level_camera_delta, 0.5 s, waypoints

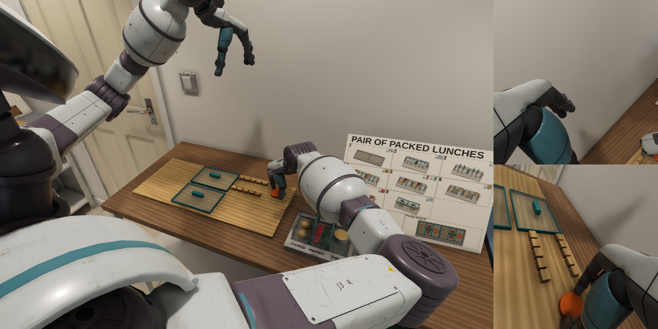R 78 684 812, 0 100 2, -34 -2 94, 24, tips 22 26 153, 23 87 154, 9 54 85. L -50 229 889, 0 100 0, -66 0 -75, 119, tips 22 14 152, 30 -130 154, 6 -130 154. Base. Camera 716, -3 57 82, 100 6 0

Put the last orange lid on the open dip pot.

R558501524500500500485t500504500i500496500m500500496 L500500500 B500500500
